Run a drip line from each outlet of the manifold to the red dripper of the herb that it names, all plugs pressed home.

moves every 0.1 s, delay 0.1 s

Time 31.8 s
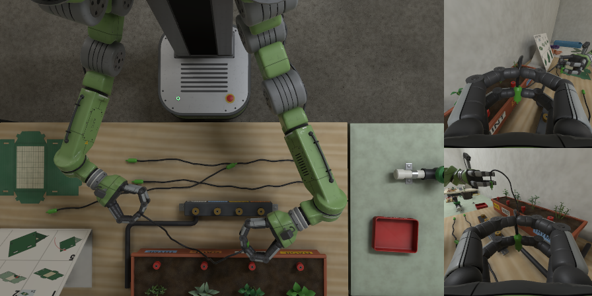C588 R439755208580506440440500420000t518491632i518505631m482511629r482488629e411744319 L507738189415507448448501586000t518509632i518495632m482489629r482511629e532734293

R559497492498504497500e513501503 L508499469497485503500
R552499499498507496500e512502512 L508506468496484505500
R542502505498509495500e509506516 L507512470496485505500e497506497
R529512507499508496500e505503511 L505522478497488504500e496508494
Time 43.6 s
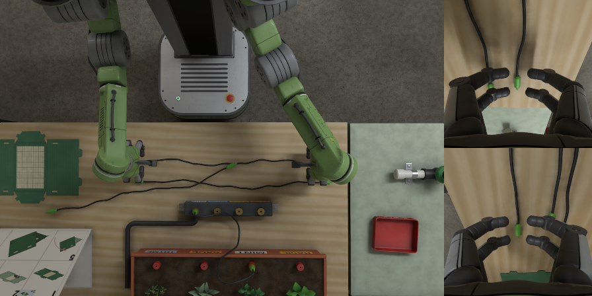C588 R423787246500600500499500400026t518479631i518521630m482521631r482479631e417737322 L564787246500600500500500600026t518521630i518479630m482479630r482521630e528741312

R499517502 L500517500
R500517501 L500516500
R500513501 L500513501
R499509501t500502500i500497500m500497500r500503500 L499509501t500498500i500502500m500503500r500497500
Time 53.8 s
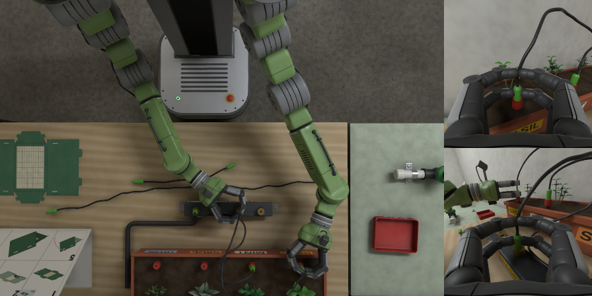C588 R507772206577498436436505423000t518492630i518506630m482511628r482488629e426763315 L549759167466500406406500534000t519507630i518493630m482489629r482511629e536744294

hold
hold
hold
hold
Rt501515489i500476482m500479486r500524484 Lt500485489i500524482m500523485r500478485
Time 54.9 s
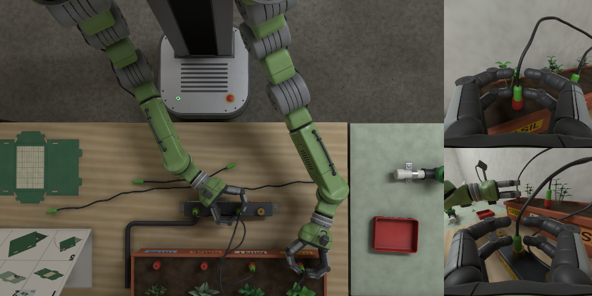C588 R507772205577499436436505423020t518481630i518517630m482518630r482482630e426763315 L549759167466499406406500534020t519519631i518483630m482482630r482518630e536744294

Rm500505501r500500501 Lm500499500
Ri500499500 Lt500499500i500501500
Rm500501500r500501500
Lm500501500
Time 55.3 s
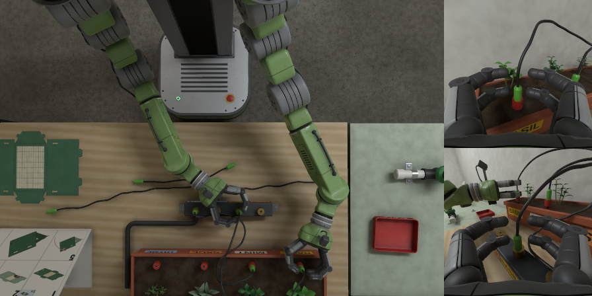C588 R507772205577499436436505423027t518479631i518522630m482525631r482479631e426763315 L549759167466499406406500534027t519522631i518478631m482478631r482522631e536744294

Rm500499500
Rm500498499
Rm500498499
Rm500498499
R496499504500500498500m500498500 L500499504
R490497509500499497500m500498500 L502499511
R484490513 L504498517500500499500
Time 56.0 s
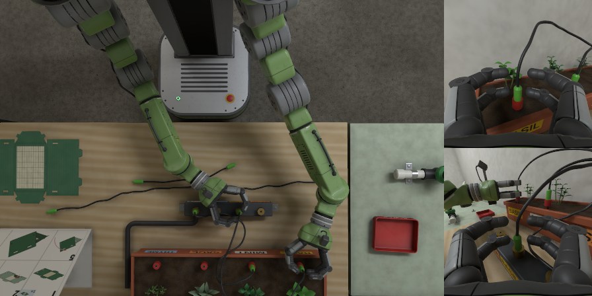C588 R506772206577498436436506423026t518479631i518521630m482522630r482479631e425764316 L550759168466499406406500534027t519521631i518479631m482479631r482521631e536745295

R482476515499499499500m500499500 L505496520
R478466518498497501500 L506494525502501499500
R473462524497495503500 L508492532505502497500
R467469529497493505500 L511492538509502496500
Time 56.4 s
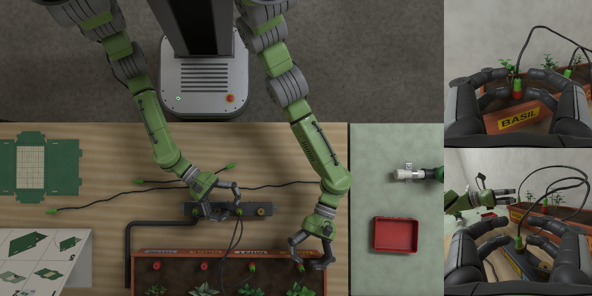C588 R499764212579497438438505421026t518479631i518521630m482520630r482479631e421764322 L552758175466501406406501534027t519521631i518479631m482479631r482521631e535746301

R463482534498490509500m500501500 L514495543514501494500
R463495534499489512500 L517499544518499493500
R465505530500488515500 L519504543521498491500
R467512523501488516500 L518509542522498490500
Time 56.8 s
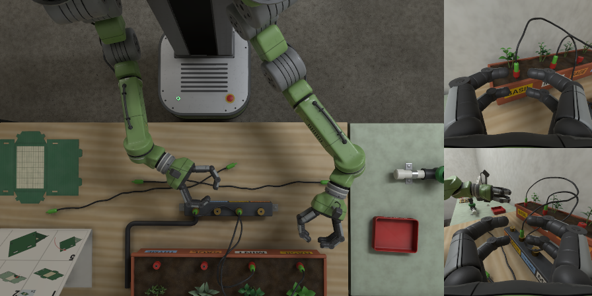C588 R483756227586508450450494413026t518479631i518521630m482521631r482479631e416762334 L559757195467525409406501535027t519521631i518479631m482479631r482521631e532744314

R468517515503488517500 L515515541521499489500
R468519509505487518500 L512520540521501488500
R466519504506486519500 L507524540521504487500
R462519500506485520500 L501526540522508485500
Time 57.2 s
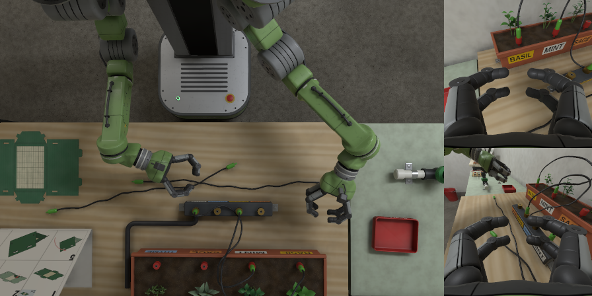C588 R470764233588532466468489406026t518479631i518521630m482521631r482479631e415760328 L565765212474556421407506535027t519521631i518479631m482479631r482521631e530741319

R457520496505484521500 L491527538524513485500
R452519492503483523500 L480523534526517485500
R447518489500481525500 L468515529527520484500
R444514486498479527500 L459506523528521481500e489491488
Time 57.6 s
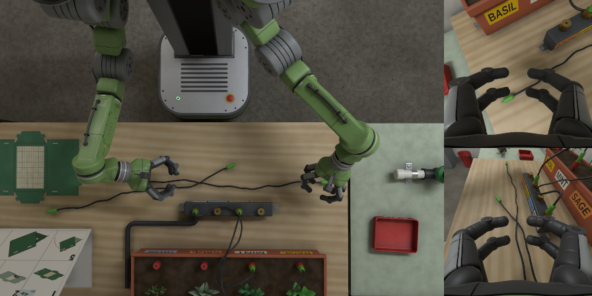C588 R451773231579560488494488401026t518479631i518521630m482521631r482479631e411754310 L560776228477584450417510555027t519521631i518479631m482479631r482521631e527737319

R443509484496478526500e493483472 L453496516527521479500e487493482
R443503482495477525500e494489477 L450487509523519477500e483494481
R439498481495474525500e494493475 L448483505518516476500e479495484
R436491479494471524500 L446485504512512477500
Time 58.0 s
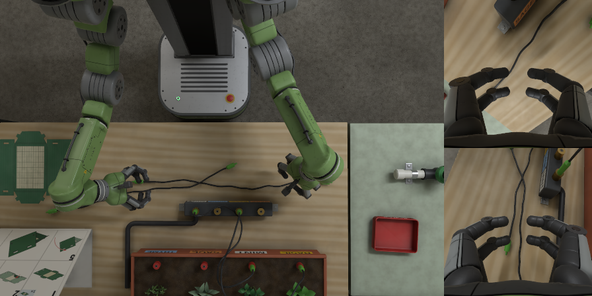C588 R430778226558581502525485404026t518479631i518521630m482521631r482479631e408748297 L544775235494598484436509577027t519521631i518479631m482479631r482521631e522735315

R435486481495470521500 L444493505506507482500
R438485484494470518500 L445503508502504488500
R442484485493471515500 L449510510499501493500
R446484486494472513500 L455513510498499497500
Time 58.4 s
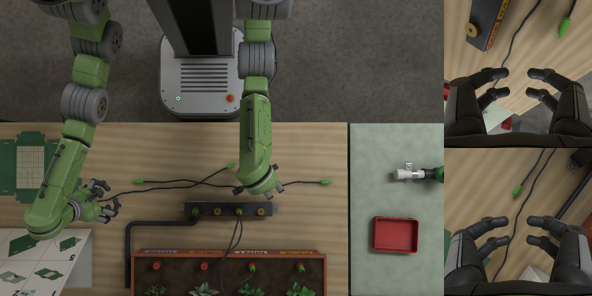C588 R402774218529595512564490424026t518479631i518521630m482521631r482479631e402730284 L522772237520598494449516585027t519521631i518479631m482479631r482521631e513734314

R451485487494472510500 L462512510499499501500
R455486489494472507500e486490486 L468509508500501504500e495504503
R460487490494472505500e486491490 L474505506501502505500e496503499
R463489491494472504500 L479502504503503507500
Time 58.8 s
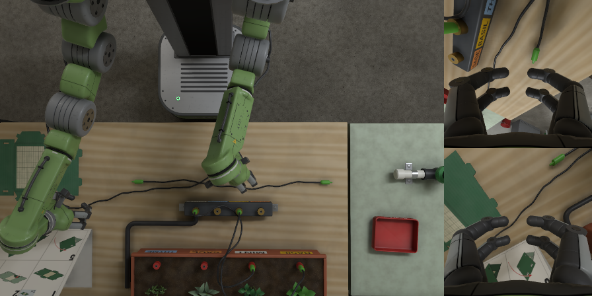C588 R380769212511599511590495456026t518479631i518521630m482521631r482479631e396724277 L505777240521597492449518584027t519521631i518479631m482479631r482521631e510736318

R467491491494473503500e487499492 L483498501504504509500
R471495492494474503500e488500495 L486498499504504509500
R474501494494477502500 L489501499504504509500
R479507496495480502500 L492506499504504508500
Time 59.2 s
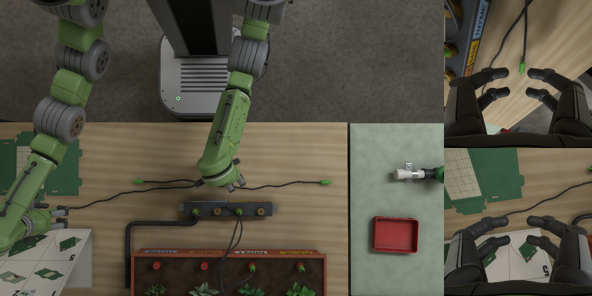C588 R364766207503600505600497498026t518479631i518521630m482521631r482479631e389723273 L496777241509600497452507588027t519521631i518479631m482479631r482521631e509734315

R484513497496484502500 L494512499503503506500
R489518498497489502500 L496517500502502504500
R493521500498493501500 L499521501500501503500
R497518501 L501518501
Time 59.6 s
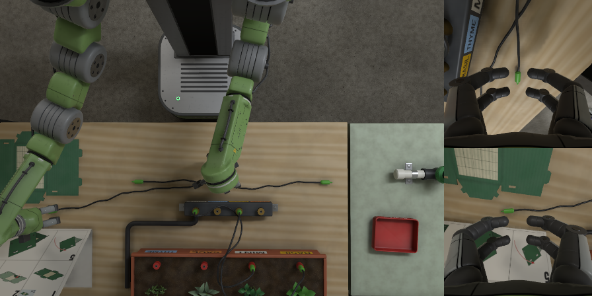C588 R357772205500600501598500519026t518479631i518521630m482521631r482479631e387729274 L493783240501600501456500590027t519521631i518479631m482479631r482521631e509736314

R500508502499499501500 L501510501
R501501502 L501502501500501500500
hold
hold
